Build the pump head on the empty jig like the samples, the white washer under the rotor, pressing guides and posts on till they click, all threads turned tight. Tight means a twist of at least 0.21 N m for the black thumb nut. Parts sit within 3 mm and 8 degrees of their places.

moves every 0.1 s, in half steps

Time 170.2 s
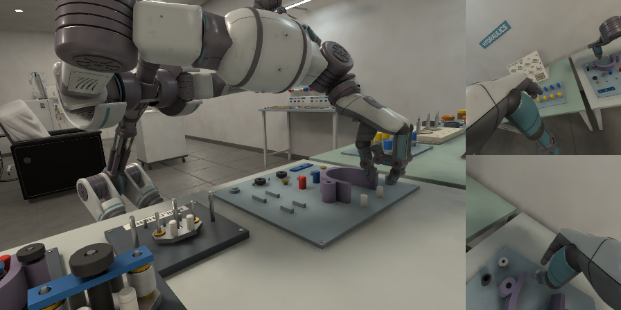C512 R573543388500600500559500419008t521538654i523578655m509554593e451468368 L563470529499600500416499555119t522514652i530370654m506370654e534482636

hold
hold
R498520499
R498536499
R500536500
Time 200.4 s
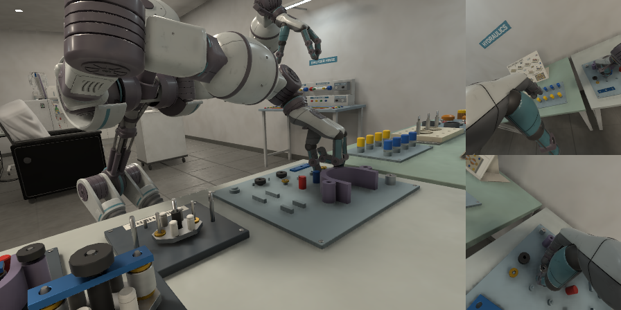C512 R557550424500600500569500428010t522537653i524580655m509554592e453470369 L563470529499600500416499555119t522514652i530370654m506370654e535482636

Rt500504500i500496500
Rt500504500i500496500
Rt500499500i500499500
Rt500504499i501496499m500500499
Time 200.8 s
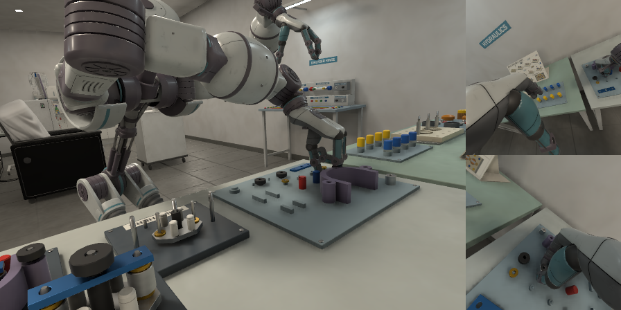C512 R557550424500600500569500428007t522539654i523578655m509554592e453470369 L563470529499600500416499555119t522514652i530370654m506370654e535482636

Rt500508497i501491497m500500496
Rt501512497i502489497
R498496499m500500496
R498476499i502489497m500500496
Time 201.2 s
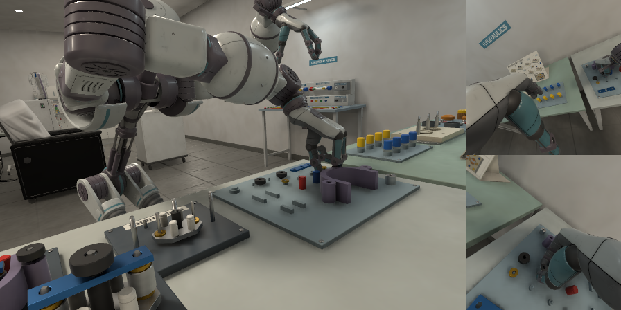C512 R557550424500600500569500428005t522540653i524576655m509554588e453470369 L563470529499600500416499555119t522514652i530370654m506370654e535482636

R493452496m500500496
R470434479m500500496
R443430458500502500500m500500496e433458470
R421446439500504500500
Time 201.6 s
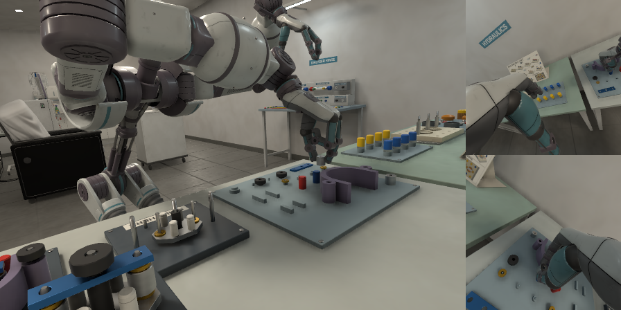C512 R551538420501600500569499427005t522540653i524576655m509554583e445463365 L563470529499600500416499555119t522514652i530370654m506370654e534482636

R403472428502504501500m500500496
R397490423502504501500
R400492423499504502500e375500457
R399492425499504502500m500502499e373502466
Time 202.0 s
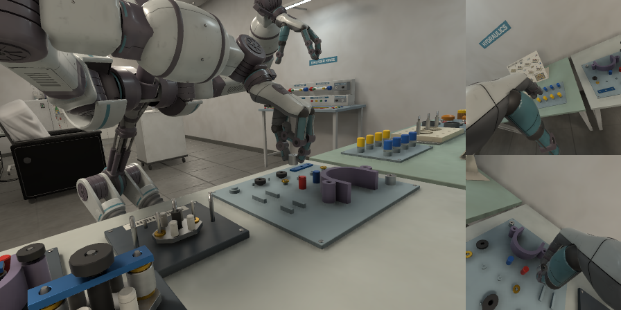C512 R532534406501600500567499426005t522540653i524576655m509554580e419463355 L563470529499600500417499555119t522514652i530370654m506370654e534482637

R397490426500506503500e369512470
R397490423e367518479
R400492423502504501500e363522486
R400492423500506500500e365524496
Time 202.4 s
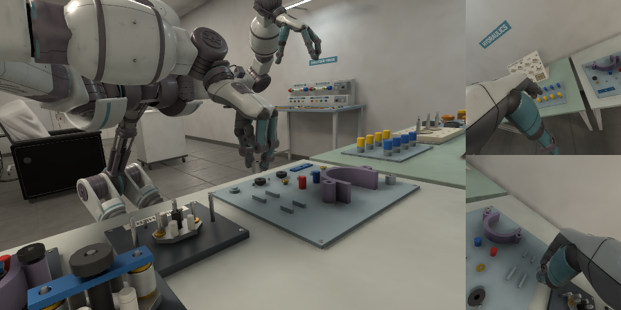C512 R507531387501600501564500423006t522540653i524576655m509556579e389467350 L563470529499600500417499555119t522514652i530370654m506370654e534482636

R399490425499506502500e364528503
R397490426500504503500e362534512
R399490425500504503500e365538520
R400492426499504502500e371542528
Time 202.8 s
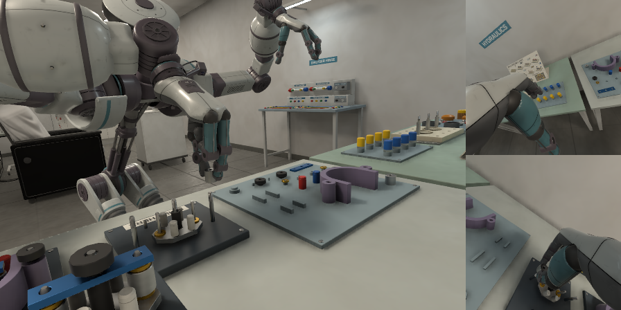C512 R485529370500600500561500421006t522540653i524576655m509556579e359474352 L563470529499600500417499555119t522514652i530370654m506370654e534482636

R407494430500504500500
R424502441500504500500
R442514457499504502500
R469524475
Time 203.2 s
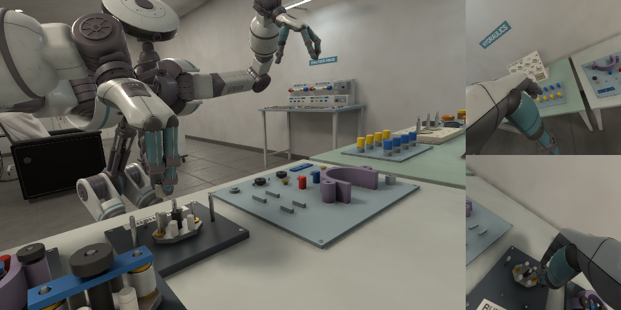C512 R467530357501600500559500419006t522540653i524576655m509556579e337483359 L563469529499600500416499555119t522514652i530370654m506370654e534482636

R488528489
R497520497
R500510500
R500504500
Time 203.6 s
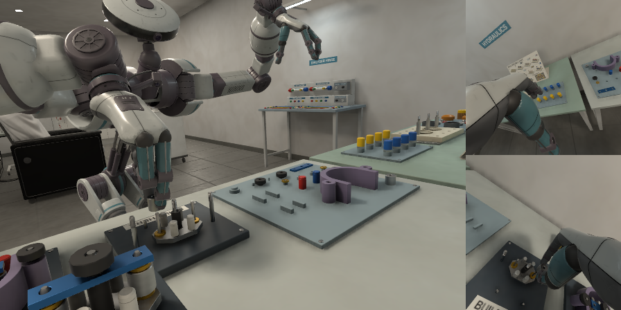C512 R466534356500600500559500419006t522540653i524576655m509556579e335485360 L563470529499600500416499555119t522514652i530370654m506370654e535482636

hold
Rt502510497i501490497
R502500501
hold
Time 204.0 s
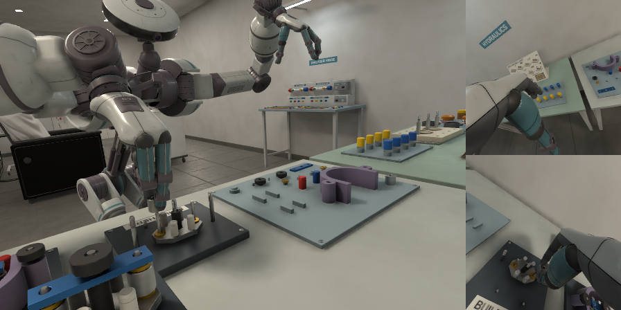C512 R466534356500600500559500419006t522540653i524576655m509556579e335485360 L563470529499600500416499555119t522514652i530370654m506370654e535482636

hold
R500510503
R500522503
R500536503
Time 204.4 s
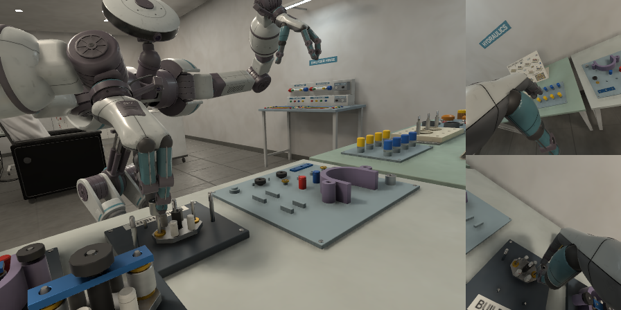C512 R466536356500600500559500419006t523540653i524576655m509556579e335485360 L563470529499600500416499555119t522514652i530370654m506370654e535482636

R500544500
R500536500
R500522500
hold
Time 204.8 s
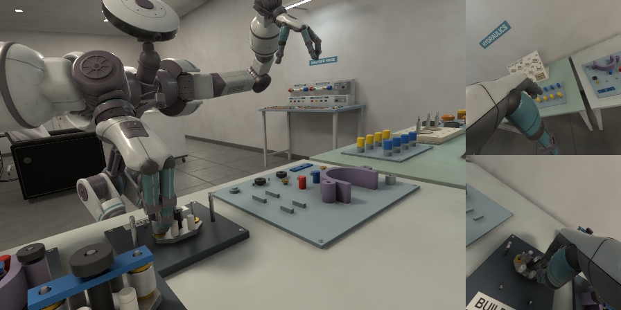C512 R466544357500600500559500419006t523540653i524576655m509556579e335486360 L563470529499600500416499555119t522514652i530370654m506370654e535482636

R500502500
hold
hold
hold
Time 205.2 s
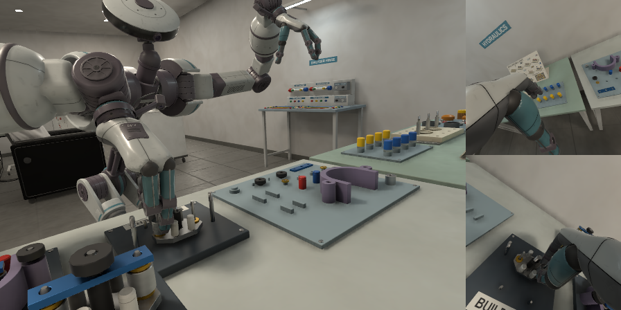C512 R466545357500600500559500419006t523540653i524576655m509556579e335486360 L563470529499600500416499555119t522514652i530370654m506370654e535482636

Rt500508498i501492498
Rt500503499i500497499
Rt500499500i500501500
hold
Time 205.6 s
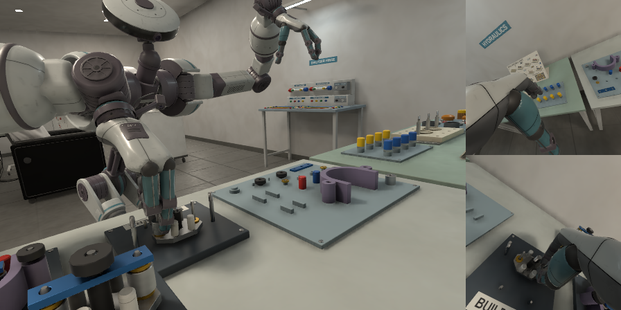C512 R466545357500600500559500419007t522539653i523577655m509556579e335486360 L563470529499600500416499555119t522514652i530370654m506370654e535482636

Rt500499500i500501500
Rt500499500
Rt500497500i499503500
Rt500495500i499505500m500499503
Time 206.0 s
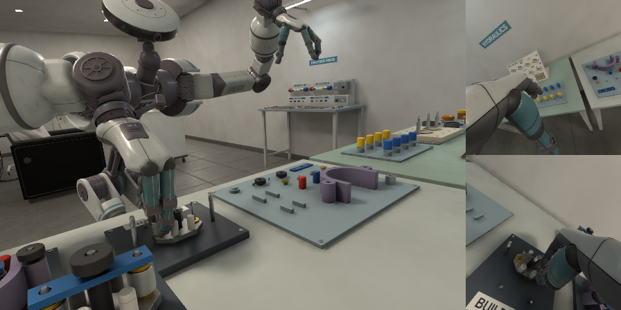C512 R466545357500600500559500419010t522538653i523579655m509556579e335486360 L563470529499600500416499555119t522514652i530370654m506370654e535482636

Rm500499504
Rm500498509
R500496500t499499500m500499505
R502476501m500497506
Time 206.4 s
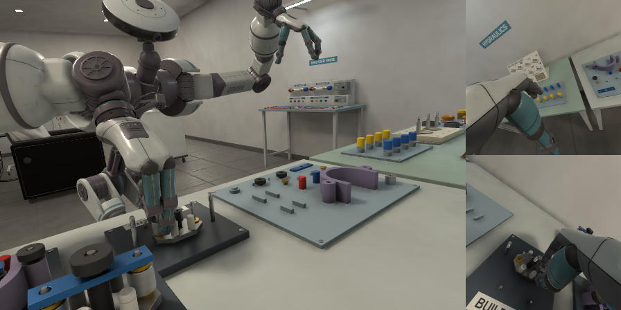C512 R466544357500600500559500419015t522533653i523583655m509554587e335486360 L563470529499600500416499555119t522514652i530370654m506370654e535482636

R509454505m499499504
R539438516
R571438528m500501502e584452467
R600464540m500501502e616440461
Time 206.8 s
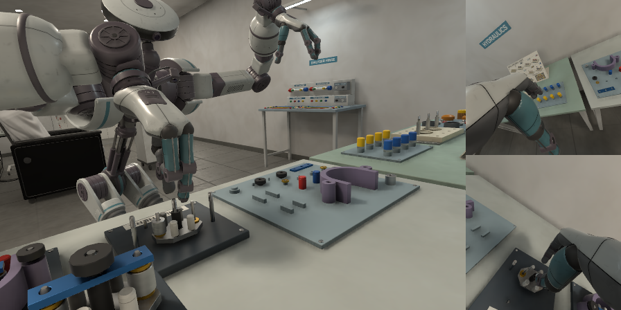C512 R477531361501600500559499419015t521533653i523584655m509553590e345481356 L562469529500600500416499555119t522514652i530370654m506370654e534482636

R616492546m500501502e638444464
R622506549m500501502e645456471
R622506549e645462481
R619506549e645468492
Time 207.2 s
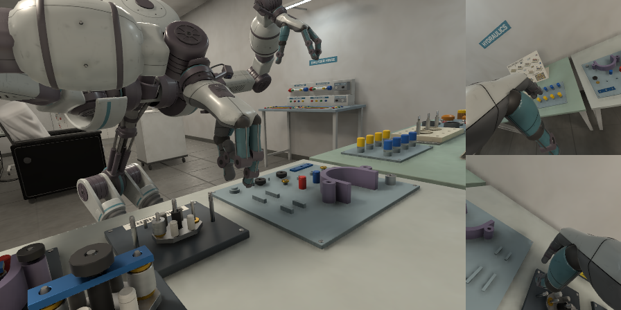C512 R503532371500600500559500419015t521533653i523584655m509554592e376470350 L563470529499600501416499555119t522514652i530370654m506370654e535482636

R619506549e639476499
R619506549e638480509
R619508549e632480517
R619508549501498498500
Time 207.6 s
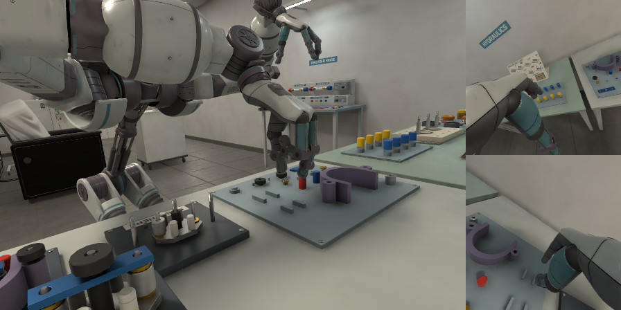C512 R529534382499600500559500419015t521533653i523584655m509554592e407465352 L563470529499600501416499555119t522514652i530370654m506370654e535482636

R621506547
R621506547
R621506547e622500546
R621506547e617500552
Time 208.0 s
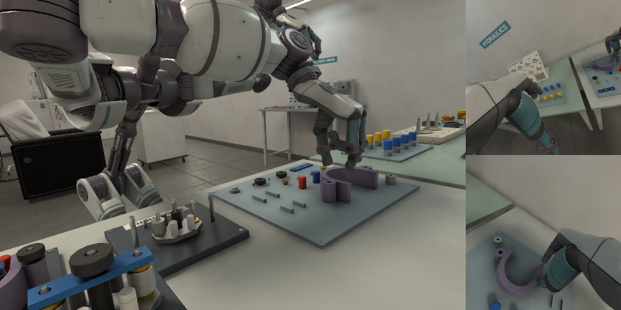C512 R556535393499600501559501419015t521533653i523584655m509554592e435464360 L563470529499600501416499555119t522514652i530370654m506370654e535482636

R619506549e610502556
R618506547
R613508544
R596514536
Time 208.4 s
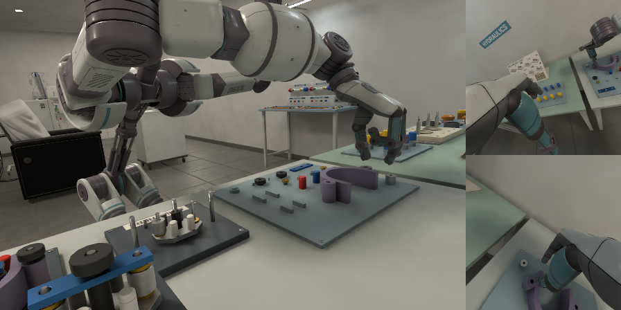C512 R581537404499600501559501419015t521533653i523584655m509554592e459466374 L563470529499600501416499555119t522514652i530370654m506370654e535482636

R573522526
R540528511
R514530502
R503520497
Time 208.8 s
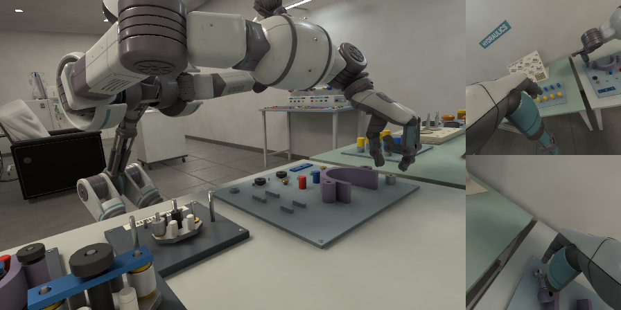C512 R589543407500600500559501419015t521533653i523584655m509554592e468470381 L563470529499600500416499555119t522514652i530370654m506370654e535482636

R500510497
R500506497
hold
hold
hold
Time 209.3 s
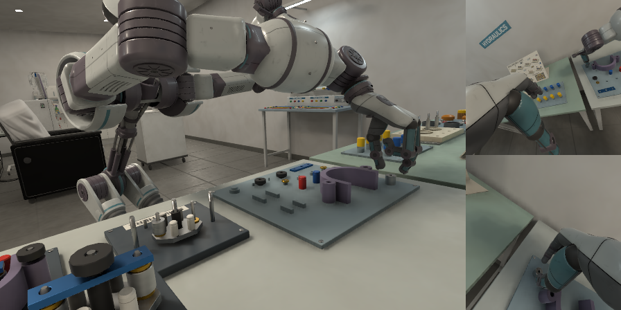C512 R589544406500600500559500420015t521533653i523584655m509554592e468471381 L563470529499600500416499555119t522514652i530370654m506370654e535482636

R500518500
R499536502
R500536500
R501520498
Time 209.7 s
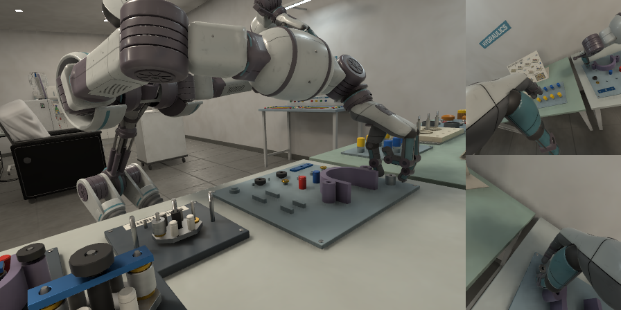C512 R589549407500600500559500420015t521533653i523584655m509554592e469474381 L563470529499600500416499555119t522514652i530370654m506370654e535482636

R498508499
hold
hold
hold
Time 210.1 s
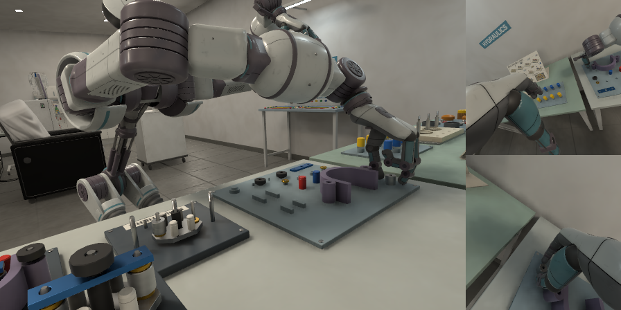C512 R589551406500600500559500420015t521533653i523584655m509554592e469474381 L563470529499600500416499555119t522514652i530370654m506370654e535482636

Rt500501500i500498500
Rt500504500i501495500
Ri501495500
Rt500504500i501494500
Rt500503500i500495500
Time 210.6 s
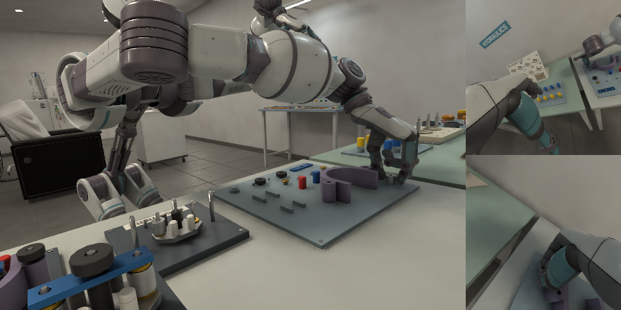C512 R589551406500600500559500420008t521537653i524578655m509554593e469474381 L563470529499600500416499555119t522514652i530370654m506370654e535482636

Rt500503500i500495500
Rt500499500i500498500
Rt500504499i501495498m500500499
Rt501509498i502491497m500499496
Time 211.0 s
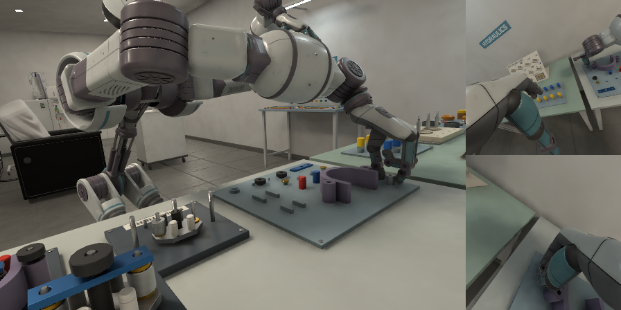C512 R589551406500600500559500420007t521537653i524575655m509554592e469474381 L563470529499600500416499555119t522514652i530370654m506370654e535482636

Rt501512497i502490497
R500496500m500500496
R497476500t501511497i501489497m500500496
R491454498m500500496
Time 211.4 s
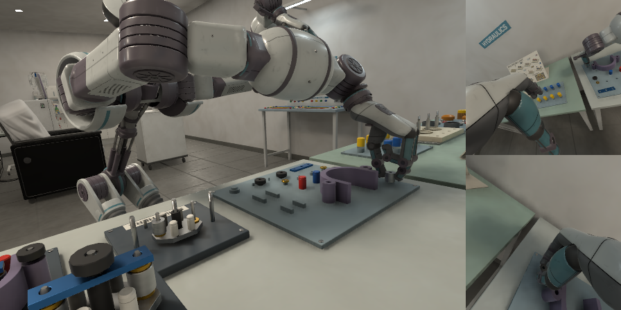C512 R589549406500600500559500420005t522539653i524575655m509554587e468473380 L563470529499600500416499555119t522514652i530370654m506370654e535482636

R465434488m500500496
R435428475
R404448464500502500500m500500496e416458445
R387476456
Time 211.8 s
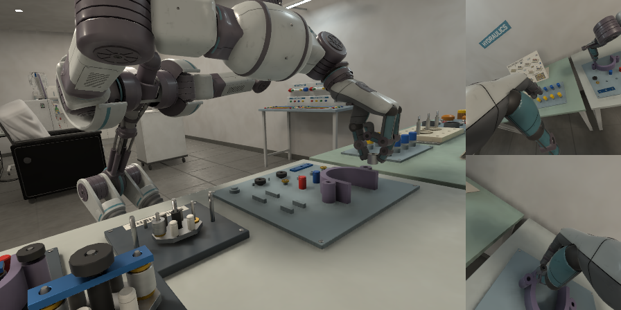C512 R576536402501600500559499419005t522539653i524575655m509554583e456465372 L563470529499600500417499555119t522514652i530370654m506370654e535482636

R381492454m500500496
R379496453502502501500
R378496454m500501498
R377496456500502503500
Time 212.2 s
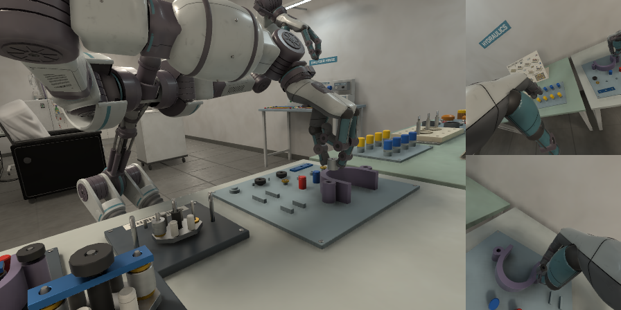C512 R547534391502600500558499419005t522539653i524575655m509554579e432464359 L563470529499600500417499555119t522514652i530370654m506370654e535482636

R378494454e384500462
R378494454500502503500e379498468
R379496456e376506474
R379496456e371514480
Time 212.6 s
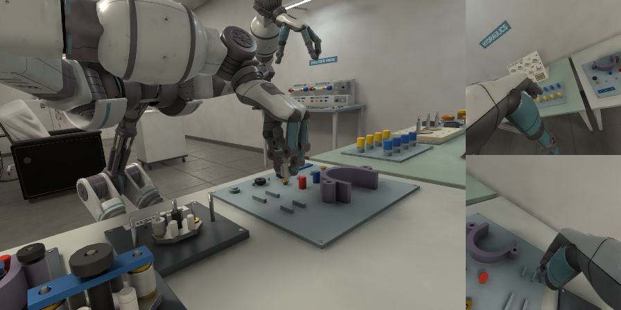C512 R520533381501600500557499418005t522539653i524575655m509555579e405465351 L563470529499600500416499555119t522514652i530370654m506370654e534482637

R378496454502502501500e365518488
R378496454
R379494456500502503500
R385494458500502503500
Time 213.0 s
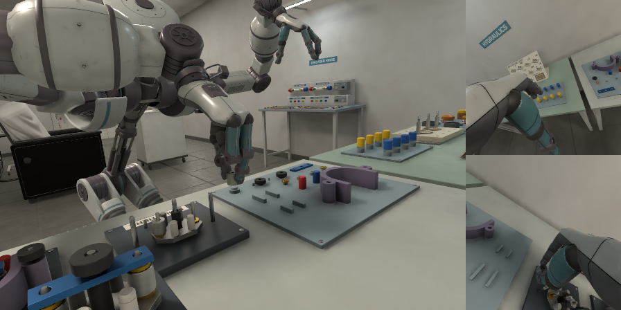C512 R494532371501600500556499417005t522539653i524575655m509555579e375470350 L563470529499600500417499555119t522514652i530370654m506370654e534482636

R403496463
R423500470500502503500
R451508481
R474516490
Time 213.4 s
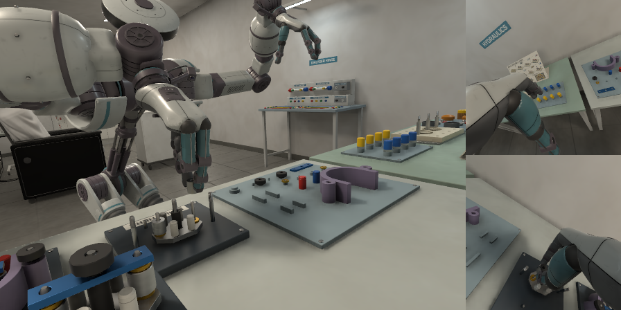C512 R480532366501600500555500417005t522539653i524575655m509555579e355477353 L563470529499600500416499555119t522514652i530370654m506370654e534482636

R490516496
R497510497
R500506500
hold
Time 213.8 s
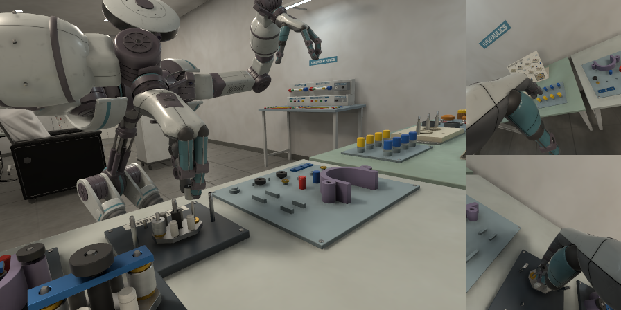C512 R479534366500600500555500417005t522539653i524575655m509555579e353478353 L563470529499600500416499555119t522514652i530370654m506370654e535482636

hold
hold
R500510500e497494500
R498522499
R498536499
